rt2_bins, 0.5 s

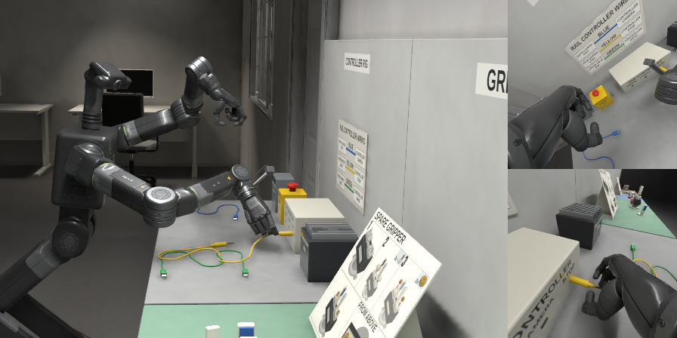R 637 -352 906, 52 -4 -85, 1 -100 5, 14, tips 17 26 106, 17 68 108, 6 43 75, -10 40 66, -21 39 60. L 503 -45 1198, 1 -1 -100, -100 0 -1, 15, tips 17 -26 107, 17 -67 108, 6 -44 75, -10 -41 66, -21 -39 59. Base. Camera 386 -2470 1484, 8 98 -17, 100 -8 2

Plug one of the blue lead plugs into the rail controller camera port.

0 82 128 175 127 135 151 216 128 128 128 128 128 128 128 128 128 128 128 128 128 128 128 138 164 51 105 121 122 216 128 128 128 128 128 128 128 128 128 128 128 128 128 128 128 128 128 128
